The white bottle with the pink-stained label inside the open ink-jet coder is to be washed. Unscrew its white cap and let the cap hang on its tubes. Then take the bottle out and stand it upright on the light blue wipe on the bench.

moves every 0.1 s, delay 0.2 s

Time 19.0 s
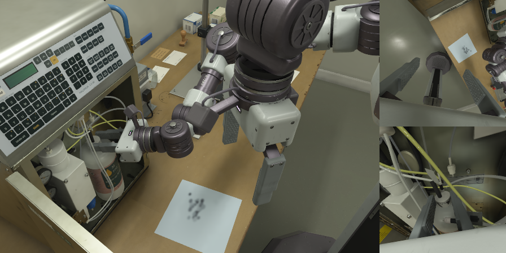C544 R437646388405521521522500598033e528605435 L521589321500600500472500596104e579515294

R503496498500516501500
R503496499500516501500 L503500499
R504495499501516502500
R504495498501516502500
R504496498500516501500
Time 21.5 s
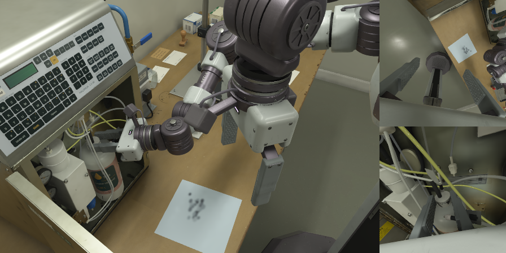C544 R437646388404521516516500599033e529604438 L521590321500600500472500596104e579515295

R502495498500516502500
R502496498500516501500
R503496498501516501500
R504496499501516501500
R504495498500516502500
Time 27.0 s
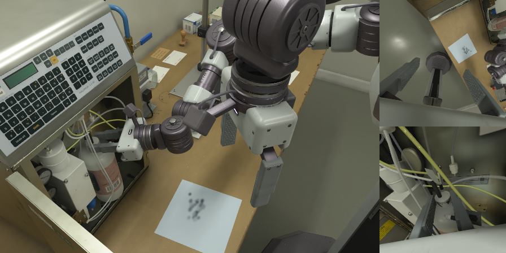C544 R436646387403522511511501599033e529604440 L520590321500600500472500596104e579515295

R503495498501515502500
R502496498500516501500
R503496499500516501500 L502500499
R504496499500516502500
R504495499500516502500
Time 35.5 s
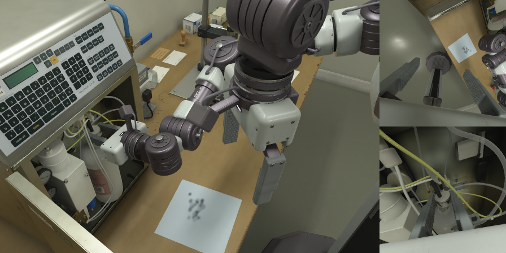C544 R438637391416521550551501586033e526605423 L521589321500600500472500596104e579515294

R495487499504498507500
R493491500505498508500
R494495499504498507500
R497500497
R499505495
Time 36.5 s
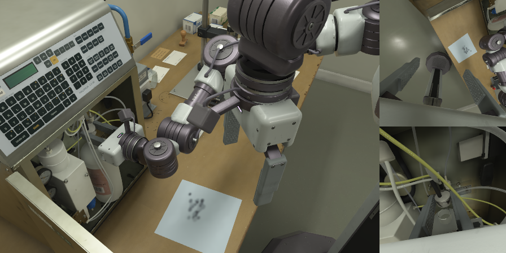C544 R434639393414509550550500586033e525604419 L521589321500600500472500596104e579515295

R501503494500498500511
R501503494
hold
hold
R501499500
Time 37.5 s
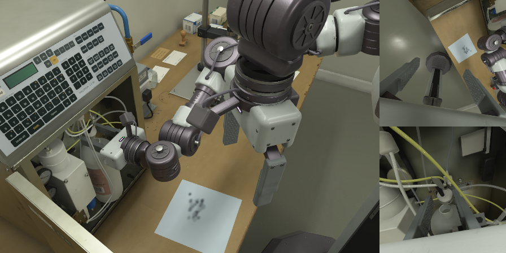C544 R436641390413513548549501587044e525605420 L521590321500600500472500596104e579515295

R519504488497500495494
R514505492497500496500
R509505495498500497500
R504502497500500498500
R502500498500500499500
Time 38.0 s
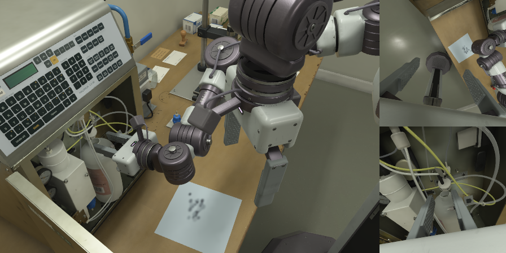C544 R444643385415522548549501587038e526607421 L521590321500600500472500596104e579515295

hold
hold
R500506502501500501497
R497512503501500502500
R493512504
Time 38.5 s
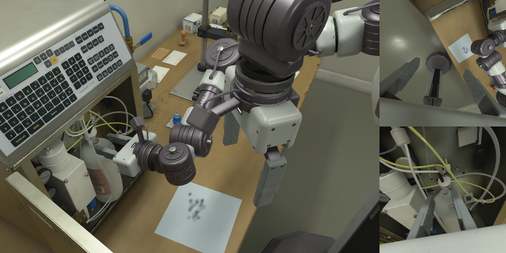C544 R444645385415522548549500587036e526607420 L521590321500600500472500596104e579515295

R490507506
R488503508
R488501508
R489501507
R492502505
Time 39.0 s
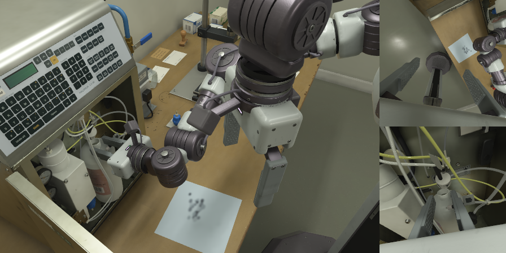C544 R438648388415521548549500587035e527610419 L521589321500600500472500596104e579515295

R495501503
R497502503500500500466
hold
R498502502
R499502502
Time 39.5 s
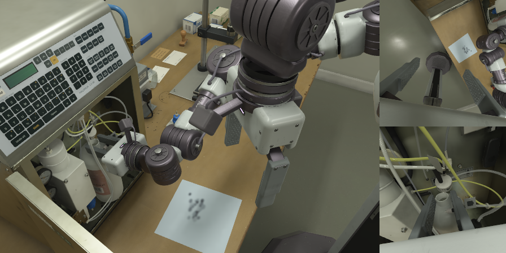C544 R436648389415521548549500587029e527611418 L522590320500600500472500596104e578516295

hold
hold
hold
hold
hold
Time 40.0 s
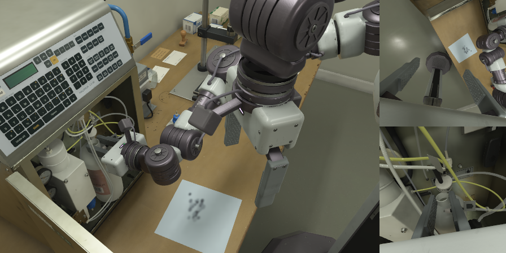C544 R436648389415521548549500587028e527611418 L522590320500600500472500596104e578516295

hold
R500497502
R501493501
R504489500502499499500
R508486499505498499500
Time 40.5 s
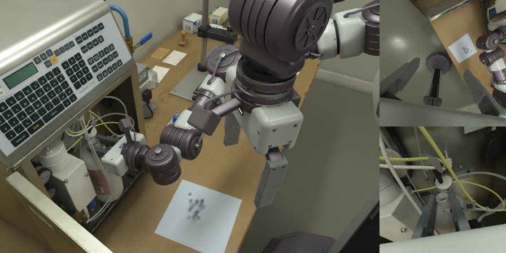C544 R436648389415522548549499587028e527610419 L521590320500600500472500596104e578516295

R513487496507498498500
R515489493508498497500
R515492491507499498500
R515496490506499498500
R514497487
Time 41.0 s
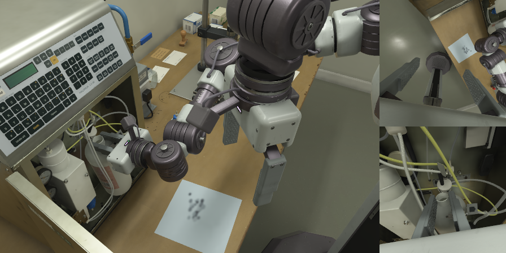C544 R441644387415521548546487588028e526607421 L521589321500600500472500596104e579515294

R513498485
R513498482
R514497480499500501500
R516496479496500502500
R519497478494501503500
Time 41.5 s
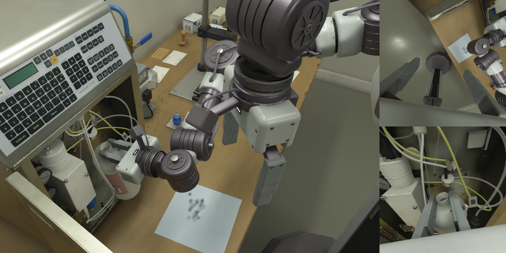C544 R447644380415521548546484587028e526607417 L521590321500600500472500596104e579515295

R522498481493501504500
R523498483492501505500
R524498488492501505500e499496490
R523498492492501505500
R515497495
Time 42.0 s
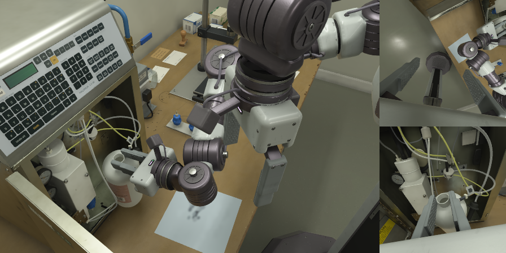C544 R458644372415521549549495587028e525606411 L521590321500600500472500596104e579515295

R508497496
hold
hold
hold
hold
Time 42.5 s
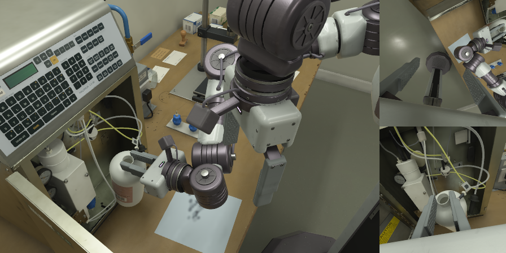C544 R461644372415521549550498587028e525605411 L521590321500600500472500596104e579515295

R514497491498496501500
R527497485497493500500
R536497484497489498500
R536498488498488497500
R522498495
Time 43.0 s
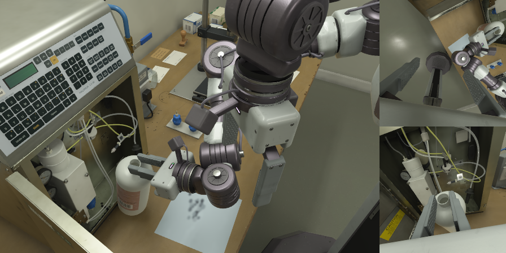C544 R470644367411524540541501591028e524602413 L521590320500600500472500596104e579515295

R508499499500498500500
hold
hold
hold
R503497500
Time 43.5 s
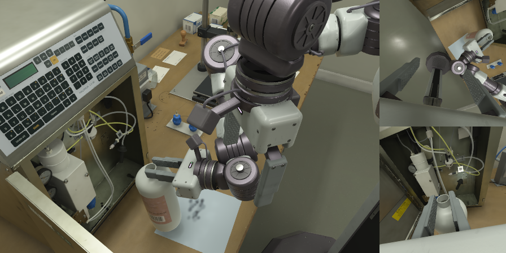C544 R475644366409525534535500594028e524601414 L521590321500600500472500596104e579515295

R507497501500497501500
R513498502501492502500
R519499503501487503500e496479507
R524500504501484504500e495474508
R527500505501483505500e496475507
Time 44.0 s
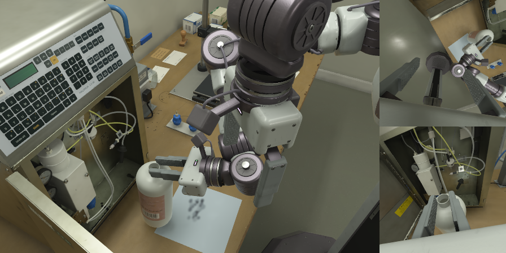C544 R479644366406523523524501597027e523596417 L521590321500600500472500596104e579515295

R529502505501482505500e497478504
R529502505501482504500e498479496
R529502505501482504500e498483490
R526501504501483504500e498489488
R523502503500485503500e500498493
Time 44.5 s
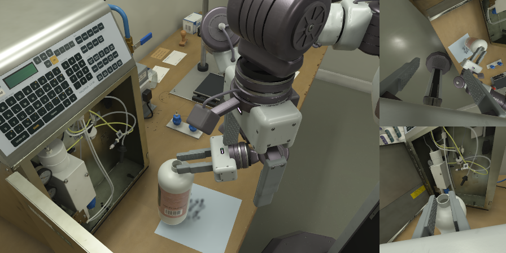C544 R494646369402515490490501599027e521582416 L521590321500600500472500596104e579516295

R517504502500490501500e501506501
R508505501e501510504
R503505500e500511502
R501505499e501509501
R502503499e501507503
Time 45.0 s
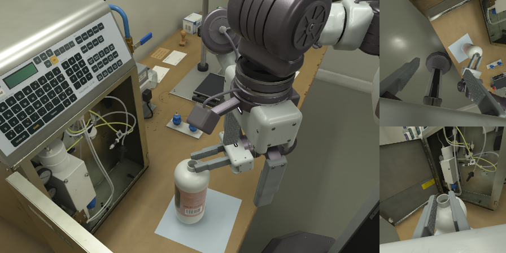C544 R500649370404514475475500597027e521585416 L521590321500600500472500596104e579516295

R502500499e501505504
Re500505502
hold
R501501500
hold
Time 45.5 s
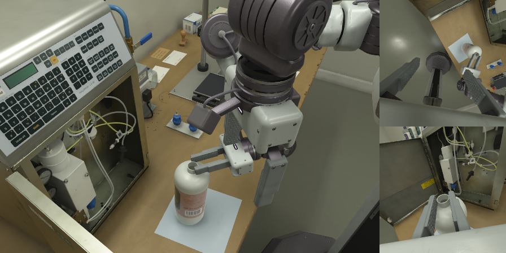C544 R500650370404513475475500597027e522588417 L521590321500600500472500596104e578515295

hold
R501498500500500500500
hold
hold
hold
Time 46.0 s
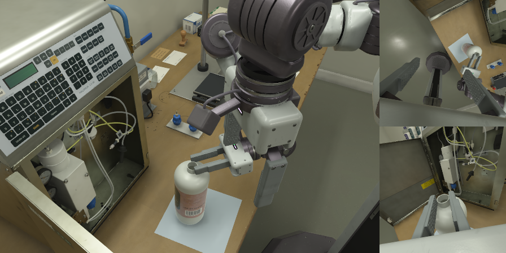C544 R500650370404513475475500597027e522587417 L521590321500600500472500596104e578516295

R502498499
R502499499500500501525
R502500499
R502500500500500500500e501503504
hold
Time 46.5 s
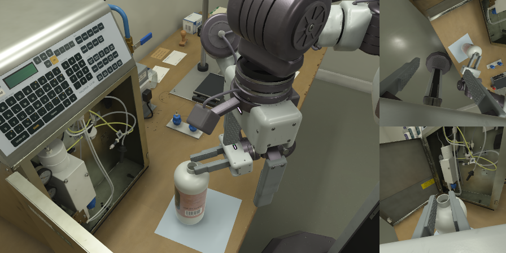C544 R500650370404513475475500597033e522588417 L521589321500600500472500596104e579515295

hold
hold
hold
hold
R502497499500500499500e500502506
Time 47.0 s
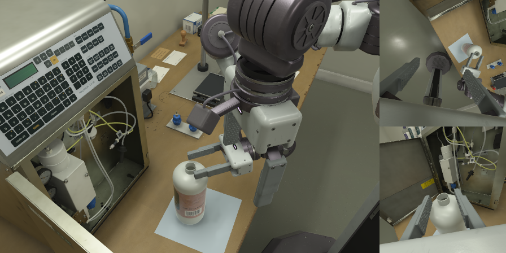C544 R500650370404513475475500597052e522589418 L521590321500600500472500596104e578516295

R502492499500500498500e501501515
R501486500501500495500e502496526
R500479501503500490500e505490543
R500475501504500487500e510488553
R501477500504500487500e513492551
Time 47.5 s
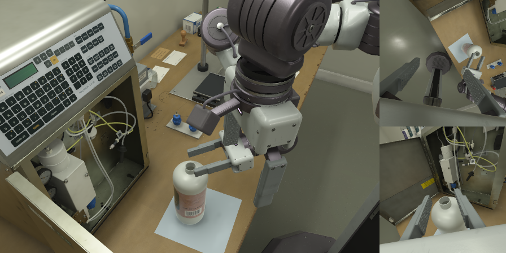C544 R500645370405522476475500597052e523588430 L521590321500600500472500596104e578515295

R502482498503499488500
R502485496503499489500
R500486496502499490500e516524529
R499488497502499491500e513531515
R499492499501499495500e508522507
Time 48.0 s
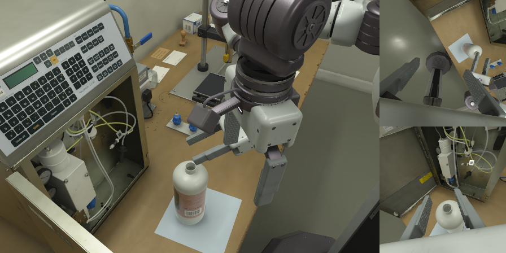C544 R500636370413544478476500597052e531592452 L521590321500600500472500596104e578516295

R500497500e503508503
hold
hold
hold
hold
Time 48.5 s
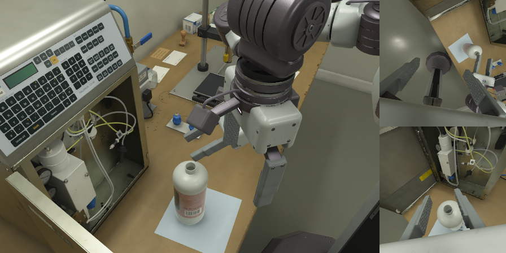C544 R499634370415548478475501597052e534597454 L521590321500600500472500596104e578516295

hold
hold
hold
hold
hold
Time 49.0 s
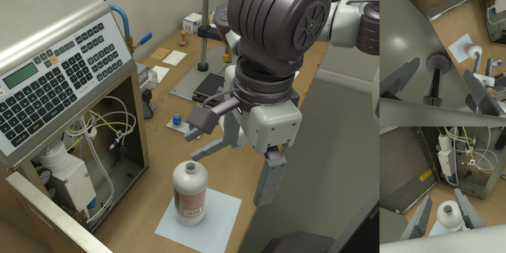C544 R499634370415548478475501597052e534597454 L521590321500600500472500596104e578516295

hold
hold
hold
hold
hold
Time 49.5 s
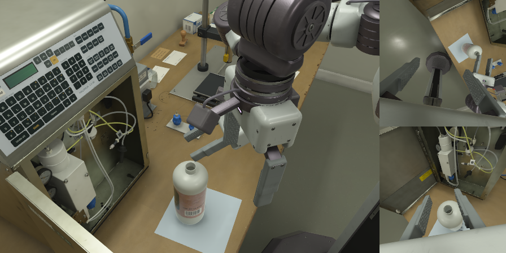C544 R499634370415548478475501597052e534597454 L521590321500600500472500596104e578516295

hold
hold
hold
hold
hold
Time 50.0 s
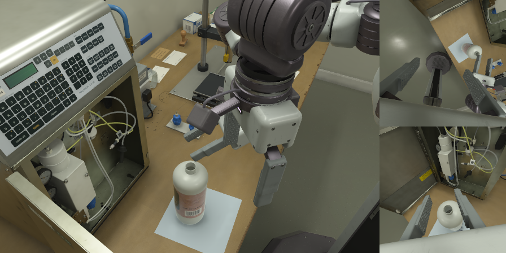C544 R499634370415548478475501597052e534597454 L521590321500600500472500596104e578516295

done
